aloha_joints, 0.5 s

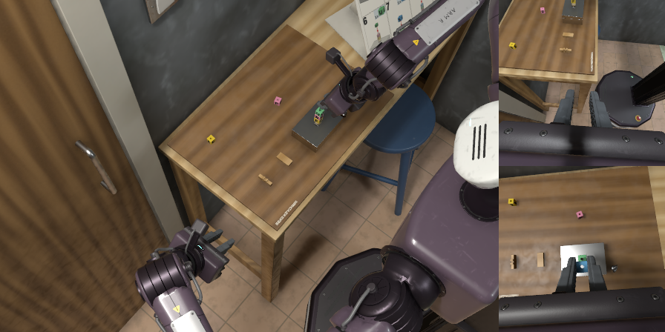R joints 122 44 -113 133 -73 -11 -3, 450 -147 165, 47 0 -88, 0 -100 0, 16. L joints 51 83 -44 108 -77 39 30, 412 268 171, 0 -71 -70, -100 1 0, 22. Torso joints 692. Base. Camera 110 508 1361, 28 -31 -91, -77 -64 -2
[0.884, 1.448, -0.767, 1.889, -1.339, 0.674, 0.527, 0.20, 2.130, 0.769, -1.968, 2.314, -1.278, -0.198, -0.061, 0.14, 0.692, 0.000, 0.000, 0.000]

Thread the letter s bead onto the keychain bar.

[0.884, 1.448, -0.766, 1.890, -1.339, 0.675, 0.528, 0.20, 2.086, 0.744, -2.020, 2.266, -1.221, -0.258, -0.094, 0.11, 0.691, 0.000, 0.000, 0.000]
